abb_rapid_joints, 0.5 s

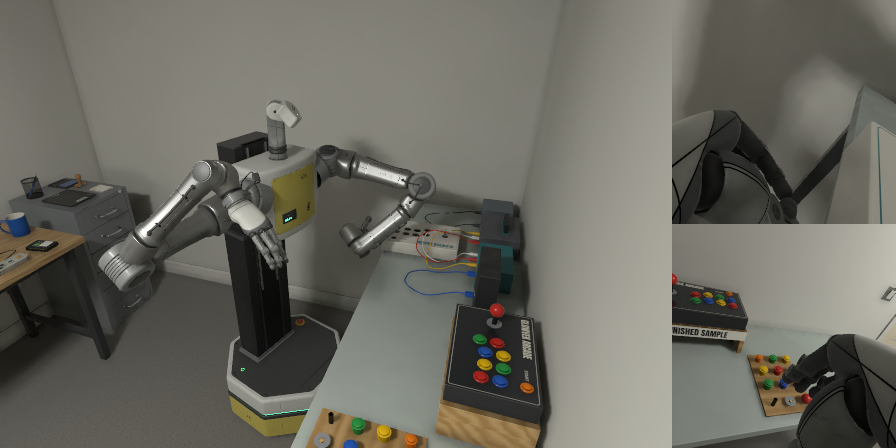R joints 4 84 49 131 -92 101 -121, 381 -382 333, 18 18 -97, 94 -33 12, 104, tips 9 -10 133, 25 112 135, 7 113 135, -11 113 131. L joints 80 33 -133 130 -103 95 113, 272 366 -23, 53 65 -55, 83 -53 17, 0, tips 18 -43 122, 20 -58 124, 7 -47 81, -11 -44 71. Torso joints 641. Base. Camera 1080 -1024 904, -53 71 -47, 80 60 -1
T_ROB_R: MoveAbsJ [3.7,83.8,48.8,131.4,-92.3,100.6,-121.1], vmax, fine, tool0;
T_ROB_R: g_MoveTo 103.7;
T_ROB_R: Set_thumb [8.8,-10.0,133.1];
T_ROB_R: Set_index [24.9,112.3,134.9];
T_ROB_R: Set_middle [6.5,112.7,135.3];
T_ROB_R: Set_ring [-11.4,113.1,131.3];
T_ROB_L: MoveAbsJ [80.0,33.3,-132.6,129.7,-103.4,95.0,113.3], vmax, fine, tool0;
T_ROB_L: g_MoveTo 0.0;
T_ROB_L: Set_thumb [18.3,-42.7,122.4];
T_ROB_L: Set_index [19.6,-58.5,123.9];
T_ROB_L: Set_middle [7.1,-47.0,80.5];
T_ROB_L: Set_ring [-10.7,-43.5,71.4];
Set_torso [641.4];
Set_base [0.0,0.0,0.0];

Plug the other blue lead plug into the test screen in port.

T_ROB_R: Set_thumb [8.8,-9.9,133.1];
T_ROB_L: MoveAbsJ [82.3,33.4,-130.1,138.1,-99.3,97.5,119.8], vmax, fine, tool0;
T_ROB_L: Set_thumb [21.7,-58.3,114.4];
T_ROB_L: Set_index [23.1,-45.0,114.2];
T_ROB_L: Set_middle [7.1,-47.0,75.6];
T_ROB_L: Set_ring [-10.6,-43.6,66.2];
Set_base [0.1,0.0,0.0];
